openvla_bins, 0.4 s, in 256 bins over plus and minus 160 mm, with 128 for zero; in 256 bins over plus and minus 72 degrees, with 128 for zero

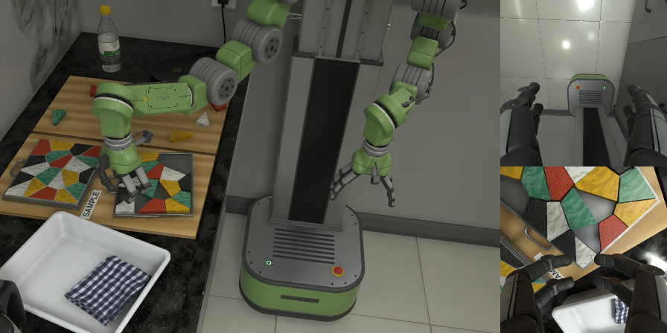R -295 59 1269, -7 75 66, 76 47 -45, 28, tips 19 -22 131, 18 22 130, -18 22 131, -18 -22 131. L 288 72 1390, -7 75 66, -99 -12 3, 126, tips 18 74 147, 18 -74 147, -18 -74 147, -18 74 147. Base. Camera 978, 7 -75 -66

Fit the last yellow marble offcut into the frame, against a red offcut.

128 126 129 128 128 128 56 128 128 128 128 128 128 128 128 128 128 128 128 128 126 129 128 128 128 255 128 128 128 128 128 128 128 128 128 128 128 128 140 128 128
